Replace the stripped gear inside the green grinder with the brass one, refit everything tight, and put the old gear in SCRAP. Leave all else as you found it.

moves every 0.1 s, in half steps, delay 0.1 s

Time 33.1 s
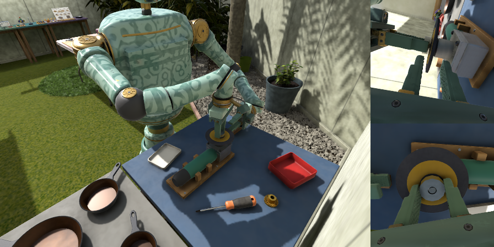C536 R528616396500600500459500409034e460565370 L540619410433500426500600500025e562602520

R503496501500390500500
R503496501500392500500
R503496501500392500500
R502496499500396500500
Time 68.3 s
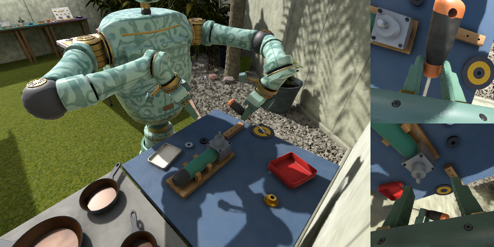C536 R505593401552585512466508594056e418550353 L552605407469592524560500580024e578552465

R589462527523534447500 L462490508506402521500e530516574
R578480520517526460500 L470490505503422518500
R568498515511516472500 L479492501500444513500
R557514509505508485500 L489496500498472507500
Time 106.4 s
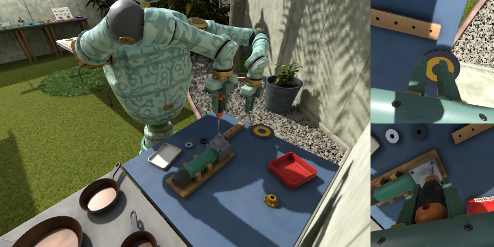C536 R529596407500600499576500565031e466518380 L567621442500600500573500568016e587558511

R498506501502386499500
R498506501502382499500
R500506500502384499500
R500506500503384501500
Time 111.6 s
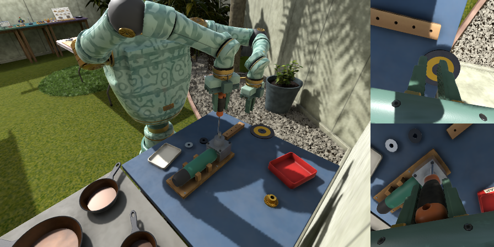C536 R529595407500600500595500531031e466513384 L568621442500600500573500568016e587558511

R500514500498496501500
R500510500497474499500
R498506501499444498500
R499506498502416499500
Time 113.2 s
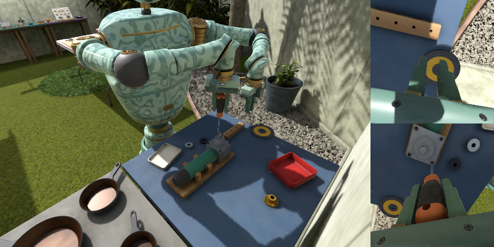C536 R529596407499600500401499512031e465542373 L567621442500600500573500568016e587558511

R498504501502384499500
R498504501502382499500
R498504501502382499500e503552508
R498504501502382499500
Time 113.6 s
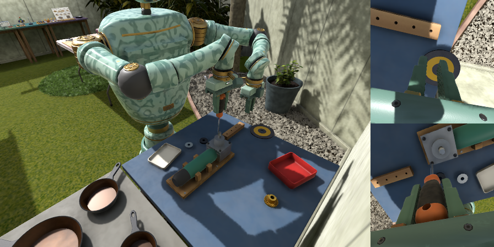C536 R528596407499600500428499431031e465550373 L568621442500600500573500568016e587558511

R498504501502382499500
R498504501502384499500
R498504501500386500500e504546518
R499504503500404500500e502532512
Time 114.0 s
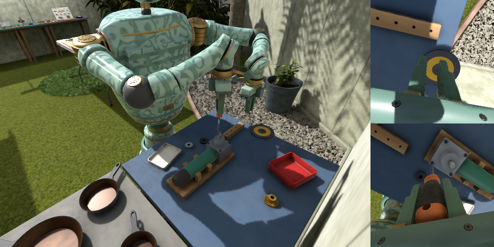C536 R528597407499600500508500400031e466559375 L568621442500600500573500568016e587558511

R500502500502428499500
R500494500503460501500
R500486500500492500500
R499488503500524500500
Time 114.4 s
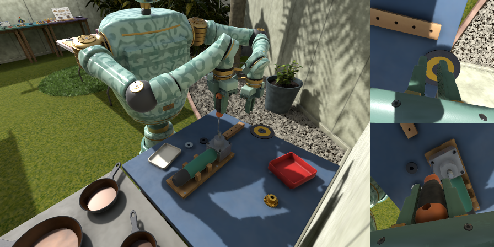C536 R528596407499600500549500413031e466563377 L568621441500600500573500568016e587558511

R498494501500554500500
R500498500500584500500
R500500500500606500500
R498500501500614500500
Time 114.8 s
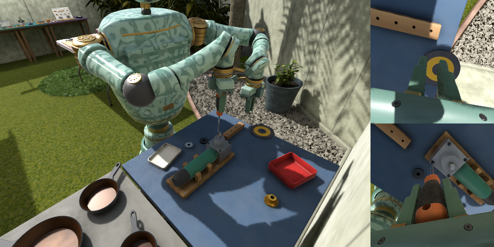C536 R528595407499600500502500400031e466557375 L568621441500600500573500568016e587558511

R498498501500614500500
R500498500500614500500e495470493
R500498500500614500500
R500498500500614500500
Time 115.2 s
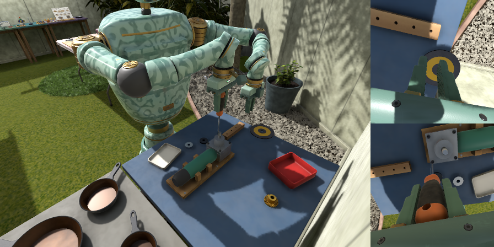C536 R528595407499600501417500444031e465547373 L568621441500600500573500568016e587558511

R500498500500614500500
R498498501500616500500
R498498501498614501500e499462503
R500500500498614501500
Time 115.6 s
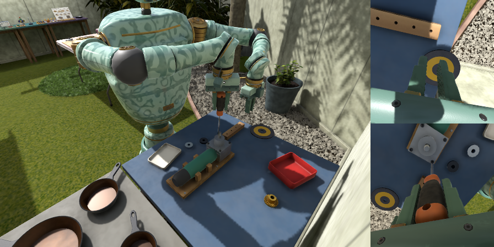C536 R529595407500600501402500518031e465539372 L568621442500600500573500568016e587558511

R500500500500616500500
R500498500500616500500
R498498501500616500500
R498498501500618500500
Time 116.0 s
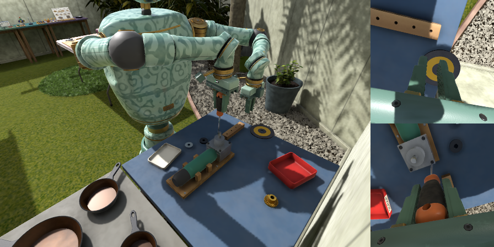C536 R529595407500600500452500588031e465530374 L567621441500600500573500568016e587558511

R500498500500614500500
R500498500500614500500
R498498501498616501500
R498498501498614501500
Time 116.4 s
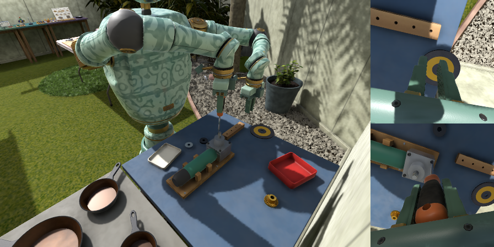C536 R529595407500600500547500588031e465518379 L568621441500600500573500568016e587558511

R500500500500612500500
R500500500500592500500e503476518
R500498500500570500500e502494506
R500498500499538498500
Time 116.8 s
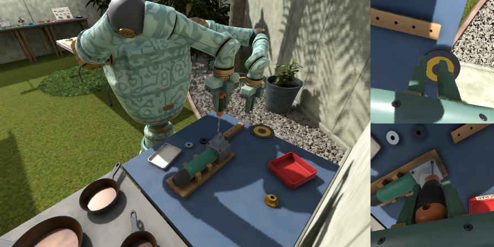C536 R529595407500600500591500541031e466513384 L568621441500600500573500568016e587558511

hold
R497498499498502501500e499504496
R498498501
hold
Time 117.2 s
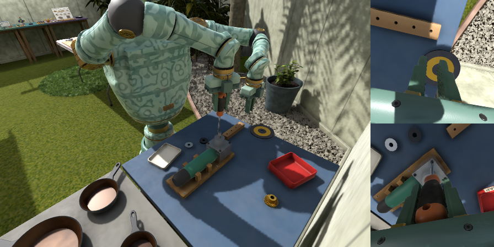C536 R529595407500600499595500531031e466513383 L567621442500600500573500568016e587558511

hold
R499500503
R499504503
R499510503
R498514501502496499500
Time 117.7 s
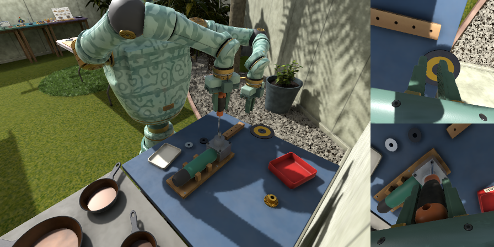C536 R529596407500600499595500531031e467514383 L568621442500600500573500568016e587558511

R498508501502474499500
R498506501502448499500
R501506502502422499500
R501506502502402499500
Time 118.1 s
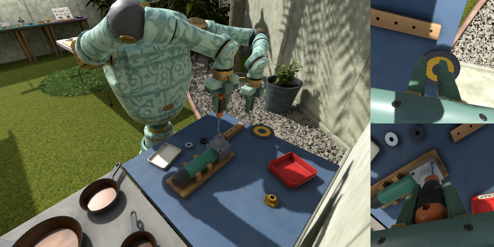C536 R529596407500600499587500549031e466516381 L567621442500600500573500568016e587558511

R501506502502392499500
R500506500502390499500
R500506500502392499500
R501506502504392499500
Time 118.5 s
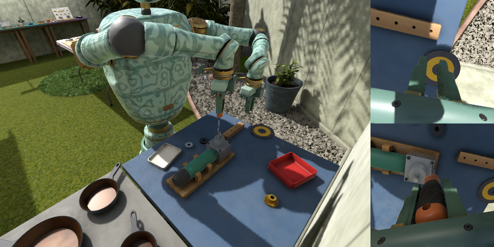C536 R529596407500600499527501596031e465525376 L567621442500600500573500568016e587558511

R499506503504390499500
R499506503502390499500
R499506503502390499500
R499506503504392499500
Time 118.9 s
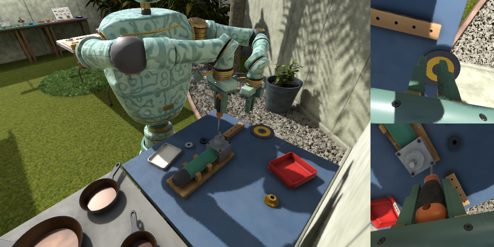C536 R529596408500600499439501579031e465536373 L567621442500600500573500568016e587558511

R499506503504392499500
R501506502503390501500
R501506502503392501500
R499506503502390499500
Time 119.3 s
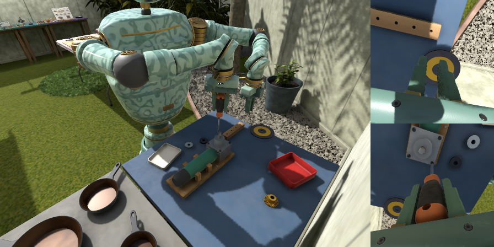C536 R528596407500600500402500520031e465543373 L567621441500600500573500568016e587558511

R499504503502390499500
R499504503503390501500
R498504501503390501500
R498504501503394501500
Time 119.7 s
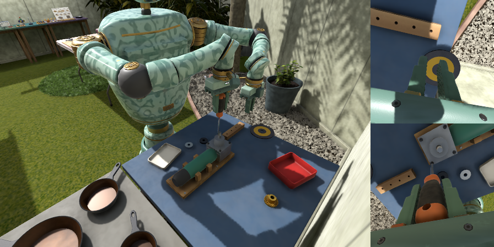C536 R528596408499600499420499441031e466551373 L567621441500600500573500568016e587558511

R498504501503390501500e502550512
R499504503502390499500
R499504503502390499500
R498504501503392501500e501528508
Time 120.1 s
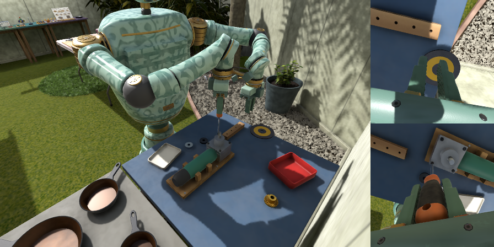C536 R528596408499600499489499401031e466559375 L567621441500600500573500568016e587558511

R498504501503390501500e500516504
R498504501501396502500
R499504503500414500500
R499502503500434500500
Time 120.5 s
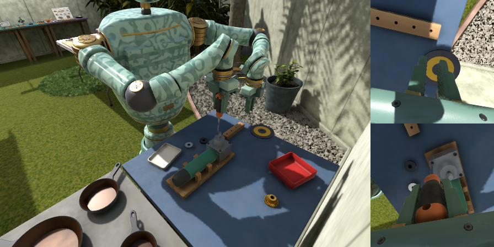C536 R528597408500600499570499429031e467565377 L567621442500600500573500568016e587558511

R498494501501462502500
R500486500
R500484500
R498490501500504500500
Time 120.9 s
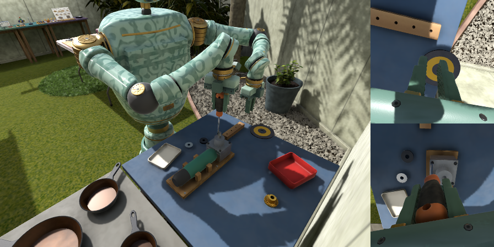C536 R528595408499600499585500447031e467565378 L568621441500600500573500568016e587558511

R498494501500526500500
R498498501500552500500
R497500499499578498500
R496500500499596498500
